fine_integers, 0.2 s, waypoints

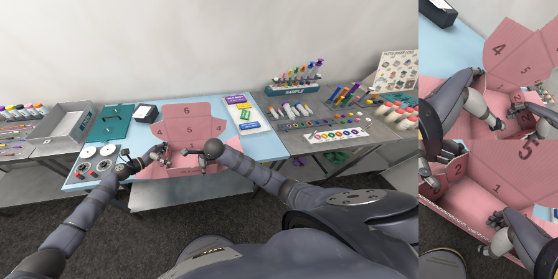R 450 -103 886, -25 18 -95, 95 -14 -27, 55, tips 15 10 124, 21 80 125, 4 80 124, -12 76 121, -27 78 109. L 560 21 924, -21 -95 -21, -97 19 14, 96, tips 19 21 118, 21 -115 119, 4 -115 121, -12 -116 117, -29 -113 96. Base. Head -19 50. Camera 122 -25 1492, 61 -21 -76, -33 -94 0
44998,-10253,88564,-21638,-18360,1033,5510,1486,1004,12401,2095,8025,12518,442,8003,12374,-1250,7628,12141,-2697,7816,10899,55970,2097,92376,12727,-13690,8515,9600,1892,2075,11850,2135,-11488,11911,407,-11454,12080,-1238,-11557,11656,-2855,-11274,9627,0,0,0,-3353,8657

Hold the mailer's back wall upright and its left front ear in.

44572,-10210,88960,-21537,-18266,1193,5498,1459,1116,12407,2099,8088,12524,438,8128,12473,-1253,7608,12137,-2702,7797,10900,55768,2067,91767,12594,-13833,8748,9600,1524,2002,11837,2107,-11326,11940,414,-11403,12051,-1237,-11544,11632,-2806,-11213,9650,-7,0,-3,-3331,8661
